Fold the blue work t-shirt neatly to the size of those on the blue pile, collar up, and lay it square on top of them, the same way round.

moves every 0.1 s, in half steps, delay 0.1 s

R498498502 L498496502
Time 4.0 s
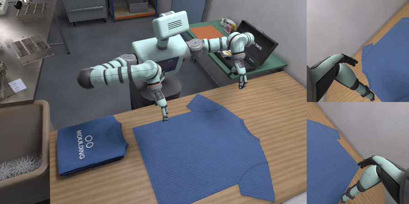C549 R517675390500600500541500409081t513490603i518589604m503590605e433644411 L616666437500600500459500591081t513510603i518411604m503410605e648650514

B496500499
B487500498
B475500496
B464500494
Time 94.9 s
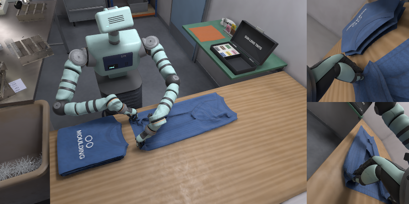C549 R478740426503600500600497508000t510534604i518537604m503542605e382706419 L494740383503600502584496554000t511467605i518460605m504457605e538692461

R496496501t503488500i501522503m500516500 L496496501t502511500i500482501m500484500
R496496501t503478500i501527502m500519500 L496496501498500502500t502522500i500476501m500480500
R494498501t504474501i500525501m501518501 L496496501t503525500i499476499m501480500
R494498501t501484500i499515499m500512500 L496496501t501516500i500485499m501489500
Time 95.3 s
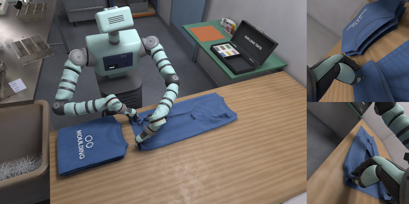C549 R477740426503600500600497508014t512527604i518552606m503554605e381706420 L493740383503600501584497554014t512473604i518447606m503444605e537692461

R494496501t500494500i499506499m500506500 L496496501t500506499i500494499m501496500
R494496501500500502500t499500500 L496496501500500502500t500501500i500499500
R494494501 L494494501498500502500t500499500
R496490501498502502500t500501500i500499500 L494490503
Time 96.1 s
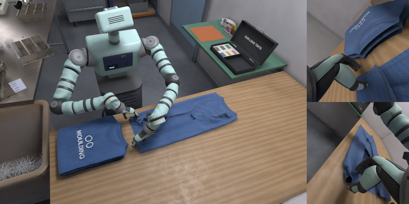C549 R475736426501600500600499505041t513513604i517566605m503566605e379702418 L491736382501600500583499555041t513487604i518434605m504434605e538690461

R499460506500512502500 L502458500500488500500
R502460510500514500500 L508458497500486500500
R504458509500516500500 L508458497500484500500
R504460511500518500500e513482492 L509460496500482500500
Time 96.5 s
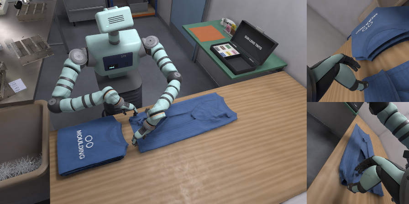C549 R475727427500600500600500497040t513513604i517566605m503566605e380696416 L492727381500600500578500563041t513487604i518434605m504434605e540685461

R504462511500518500500 L511462494500482500500
R504464511500518500500 L511464494500482500500
R506468511500516500500 L511466496500484500500
R506472509500514500500 L510472498500486500500
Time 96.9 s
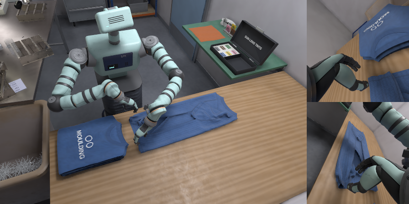C549 R475719429500600500599500483040t513513604i517566605m503566605e383690414 L494719379500600500569500573041t513487604i518434605m504434605e542680461

R503482508500508500500 L506482499498492500500
hold
R498498502
hold
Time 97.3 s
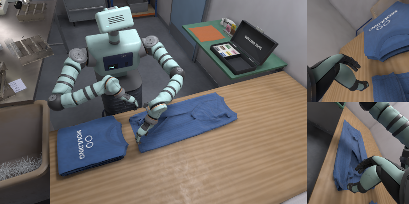C549 R476716430500600500597500476040t513513604i517566605m503566605e385687413 L496716378500600499564501577041t513487604i518434605m504434605e543678461

R500498502500502500500t500502500i500498500m500498500 L501496504
R504498499500508500500t500505500i500497500 L513494506
R508498497500514500500t500502500i500499500 L527492505
R511500494498518500500t500506500i500496500m500498500 L538490505498502502500
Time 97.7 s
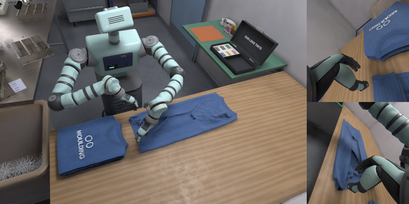C549 R476716430501600500597500474038t513514604i517564605m503565605e385687413 L497715379500600499564500577041t513487604i518434605m504434605e544678462

R513500492498520500500t500499500i500501500m500500501 L542488507
R513502494500524500500m500501500 L544488508498502500500
R515502493500526500500m500501500 L546488508498504500500
R515504491500526500500 L548488508
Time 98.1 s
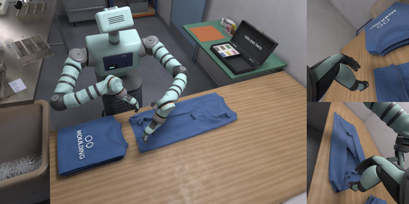C549 R479717428500600500591500459035t513516604i517563605m503564606e389686412 L506714379499600498565502576041t513487604i518434605m504434605e548678465

R514506489500528500500 L550488509498502502500
R514508489498530500500 L550488509498502502500
R515510491498532500500 L551488511498504502500e514496512
R513512492500532500500 L551488511
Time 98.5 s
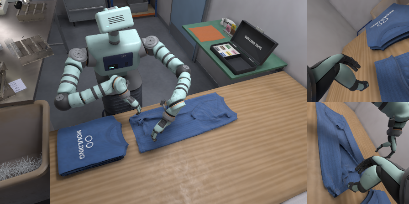C549 R483719425500600500580500440037t513515604i517564605m503564605e395685412 L517712381497600497566504575041t513487604i518434605m504434605e552679468

R513512492500532500500 L547488512498502500500
R513512492500532500500 L543490515498504502500
R513512492500532500500 L543492515498504502500
R511516492498534500500 L541492515496502503500
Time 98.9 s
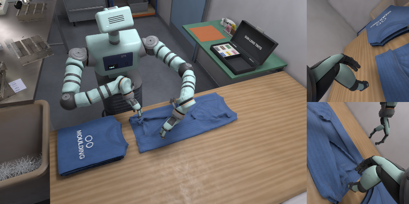C549 R486722423500600500563500422037t513515604i517564605m503564605e402684412 L528710383496600496568506573041t513487604i518434605m504434605e556678472

R510518490498536498500 L538492518496502501500
R511520492500536498500 L536492518498504500500
R509524494500534500500e534512508 L533492516498504502500
R507524495500530500500 L527492513
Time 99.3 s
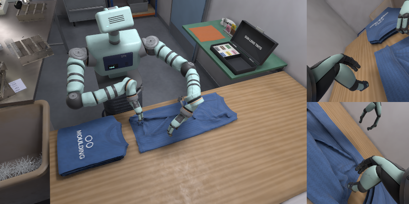C549 R489727420500600500540500408037t513515604i517564605m503564605e410683413 L537709386494600494570508571041t513487604i518434605m504434605e560679475

R505524495500524500500 L522494510498502502500
R502524498498516500500 L518494509
R500522500500510500500 L512496508
R498520500500506500500 L507496507
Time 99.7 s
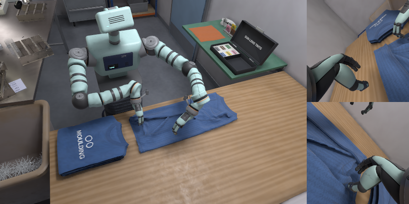C549 R490733419500600500523500403037t513515604i517564605m503564605e415685415 L543708388492599493571511570041t513487604i518434605m504434605e562679477

R498520500500504500500 L505498505
R500520500500504498500 L503498506
R498518502 L503496504
R498514502 L501496504
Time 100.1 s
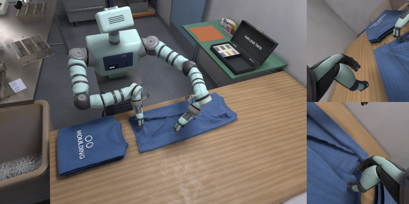C549 R491738419500600500519500402037t513515604i517564605m503564605e416688415 L545708389492599493571511570041t513487604i518434605m504434605e563679478

R498512502
L498496502
hold
hold
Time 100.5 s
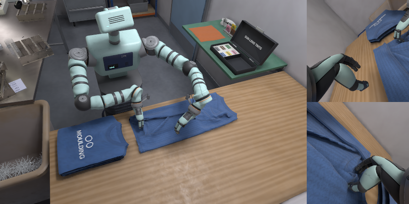C549 R491741419500600500518500402037t513515604i517564605m503564605e416690416 L545708389492599493571511570041t513487604i518434605m504434605e563679478

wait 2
R496498501
L494496501
R496496501
R496496501 L496496503
hold
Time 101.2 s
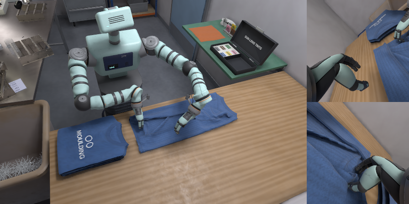C549 R491741419500600500518500402037t513515604i517564605m503564605e416690416 L545708389492599493571511570041t513487604i518434605m504434605e563679478

hold
Rt500503500i500498500m500497500
Rt500505500i500496500m500495500
Rm500495500
Rt500504500i500496500m500495500
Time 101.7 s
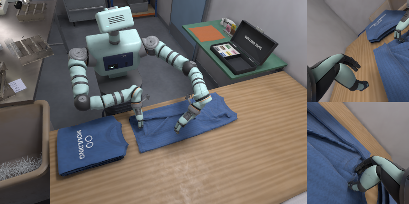C549 R490741419500600500518500402032t513518604i517562605m503561605e416690416 L545708389492599493571511570041t513487604i518434605m504434605e563679478

Rt500504500i500496500m500495500
Ri500496500m500495500
Rt500504500i500496500m500495500
Rt500504500i500496500m500495500
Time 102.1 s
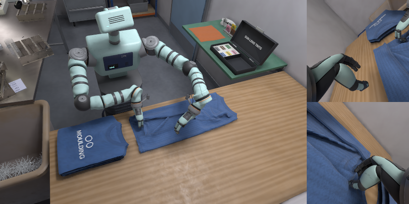C549 R490741419500600500518500402023t513521604i517557605m503555605e416690416 L545708389492599493571511570041t513487604i518434605m504434605e563679478

Ri500496500m500495500
Rt500504500i500496500m500495500
Rt500504500i500496500m500495500
Rt500504500i500496500m500495500
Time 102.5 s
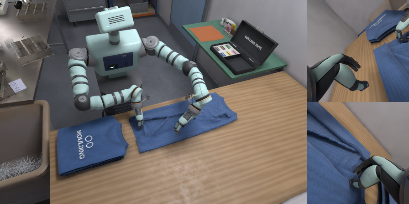C549 R490741419500600500518500402014t513525604i517553605m503549605e416690416 L545708389492599493571511570041t513487604i518434605m504434605e563679478

Rt500504500i501496500m500495500
Rt499504500i501496500m500494500
Rt499505500i500496500m500494500
Rt500505500i500495500m500494500
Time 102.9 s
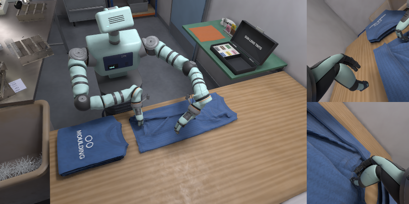C549 R490741419500600500518500402004t513529605i518548605m503543606e416690416 L545708389492599493571511570041t513487604i518434605m504434605e563679478

Rt500505500i500495500m500495499
Rt500506500i500495500
Rt500507499i500494499
Rt500509499i500493498
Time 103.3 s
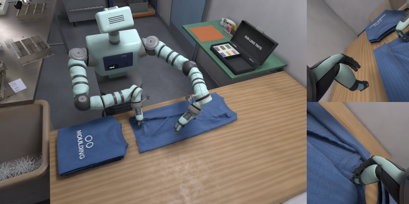C549 R490741419500600500518500402000t512531606i518545606m503541607e416690416 L545708389492599493571511570041t513487604i518434605m504434605e563679478

Rt501512496i499493497m501495497
Rt503526489i497484493m501490495
Rt505538478i496476487m502485491
Rt506541475i496473485m501483490
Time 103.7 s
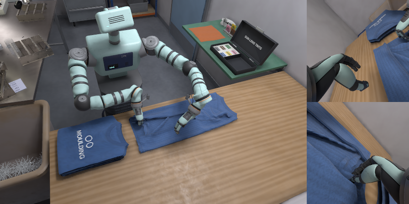C549 R490741419500600500518500402000t513533606i519543606m505542607e416690416 L545708389492599493571511570041t513487604i518434605m504434605e563679478

Ri495474485
Rt506540475
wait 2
R492490503500496500500
R489482504500490500500
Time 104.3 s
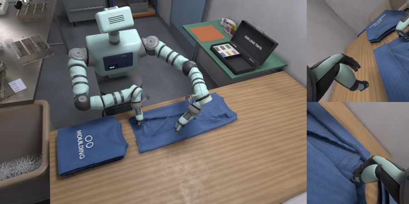C549 R490741419500600500518500402000t512534605i518543606m503540606e416690416 L545708389492599493571511570041t513487604i518434605m504434605e563679478

R485476505500486500500
R481472507500484500500
R479470510500482500500
R477472510500480502500
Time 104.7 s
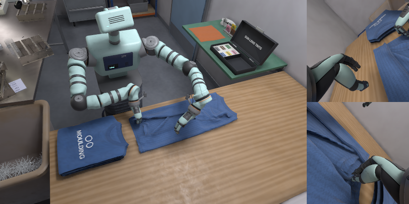C549 R488737419500600500528500404000t512534605i518543606m503540606e411688414 L545708389492599493571511570041t513487604i518434605m504434605e563679478

R477472510500478502500
R477472510500476500500
R477476510500478500500
R479480508500480500500
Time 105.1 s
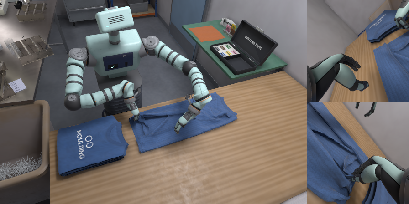C549 R483731421500600500544500410000t512534605i518543606m503540606e404686412 L545708389492599493571511570041t513487604i518434605m504434605e563679478

R483482507500482500500
R485484509500486500500
hold
hold
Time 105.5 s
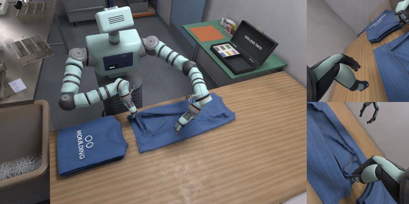C549 R480728423500600499555500417000t512534605i518543606m503540606e398685412 L545708389492599493571511570041t513487604i518434605m504434605e563679478

hold
hold
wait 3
R500506498
R503516493
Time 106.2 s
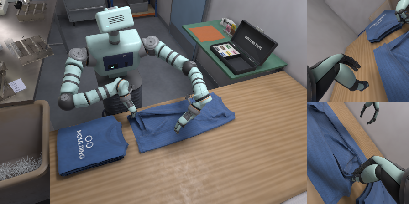C549 R480728423500600500556500417000t512534605i518543606m503540606e398685412 L545708389492599493571511570041t513487604i518434605m504434605e563679478

R504524489502502500500
R506528489502504500500
R506530491500506498500
R507528493500506498500
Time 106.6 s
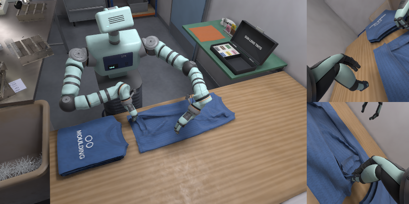C549 R481734420500600501554501416000t512534605i518543606m503540606e398689413 L545708389492599493571511570041t513487604i518434605m504434605e563679478

R505524495500504500500
R502520498500504500500
R500510498
hold
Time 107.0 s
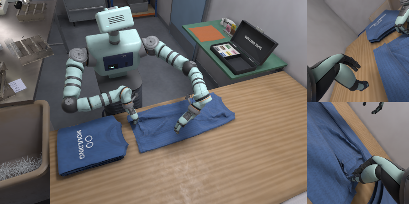C549 R482740419500600501551501414000t512534605i518543606m503540606e400693414 L545708389492599493571511570041t513487604i518434605m504434605e563679478

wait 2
Rm502485490
R498498500498500500500t505531483i498482490m501492494
Rt502505496i499505500m500512501
R498496500t501480500i500520501m500524500
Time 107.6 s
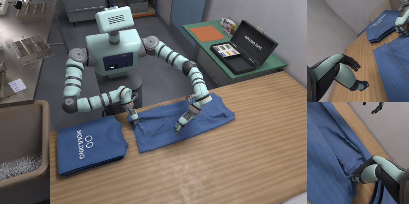C549 R482740419500600500551500414000t512534605i518543606m504541606e400693414 L545708389492599493571511570041t513487604i518434605m504434605e563679478

Rt500474500i500521500m499524500
R496496501t500473500i500523498m499517498
R496496501t500487499i500512498m500510498
R498494498i500505499m500505499
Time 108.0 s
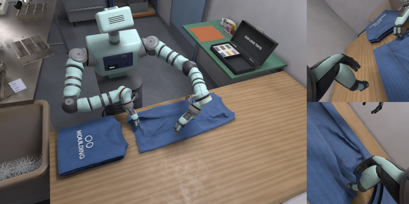C549 R482740419500600500551500414042t513511605i518566605m504565605e399693414 L545708389492599493571511570041t513487604i518434605m504434605e563679478

hold
R500492498
R499484496
R499474496t500501500
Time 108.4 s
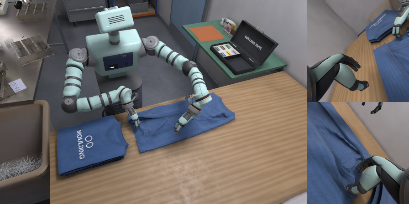C549 R482739418500600500551500414047t513509604i518569605m504568605e399693414 L545708389492599493571511570041t513487604i518434605m504434605e563679478

R503466493
R511462492
R535462492
R558466494
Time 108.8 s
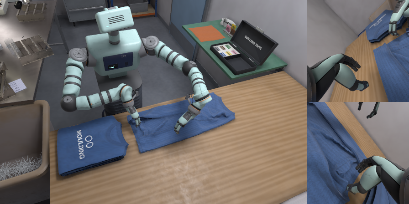C549 R484732416500600500551500414046t513510604i518569605m504568605e400688413 L545708389492599493571511570041t513487604i518434605m504434605e563679478

R573472497
R580480502
R576488507
R569496510
